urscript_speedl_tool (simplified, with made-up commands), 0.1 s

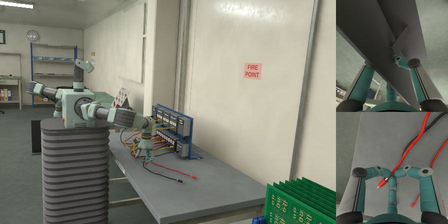R -99 597 1566, 1 100 -2, 92 0 39, 7, tips 0 -11 132, 12 8 131, -8 6 132. L -913 599 2350, -12 97 22, 43 25 -87, 0, tips 0 7 147, 5 -6 146, -4 -6 145. Base. Camera 650, 1 18 98, 100 -6 0

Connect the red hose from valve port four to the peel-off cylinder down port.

right: speedl(in_tool([0.021, 0.003, -0.018, 0.00, -0.02, -0.20]), a=5)
right: rq_move(255)
right: set_thumb([0.000, 0.000, 0.000])
right: set_index([0.000, 0.000, 0.000])
right: set_middle([0.000, 0.000, 0.000])
left: speedl(in_tool([0.000, 0.000, 0.000, 0.00, 0.00, 0.00]), a=5)
left: rq_move(152)
left: set_thumb([0.000, 0.000, 0.000])
left: set_index([0.000, 0.000, 0.000])
left: set_middle([0.000, 0.000, 0.000])
set_base([0.000, 0.000, 0.00])
